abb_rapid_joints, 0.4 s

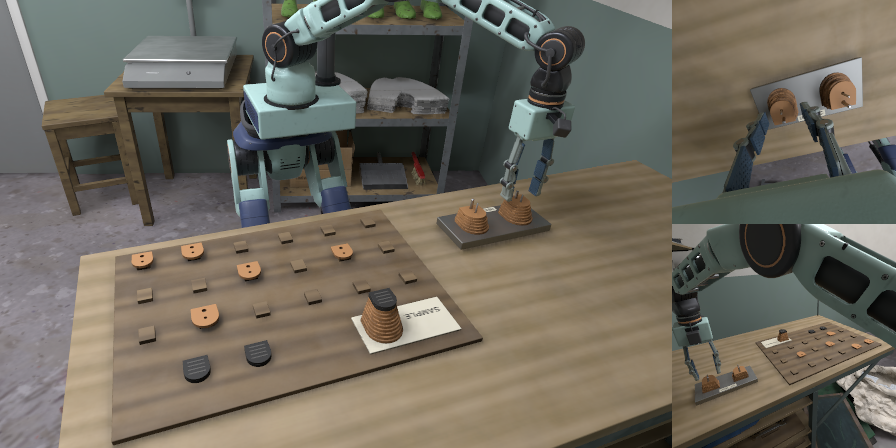R joints -33 54 -4 54 4 71 30, 587 344 913, 0 1 -100, 0 -100 -1, 58. Torso joints 313. Base. Camera 1287 -323 1407, -78 29 -56, 33 94 2
MoveAbsJ [-33.5,54.1,-4.3,54.4,4.2,71.5,29.6], vmax, fine, tool0;
g_MoveTo 58.1;
Set_torso [313.0];
Set_base [0.0,0.0,0.0];

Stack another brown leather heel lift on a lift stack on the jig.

MoveAbsJ [-28.3,46.4,-7.0,65.9,5.6,66.9,21.4], vmax, fine, tool0;
Set_torso [314.2];
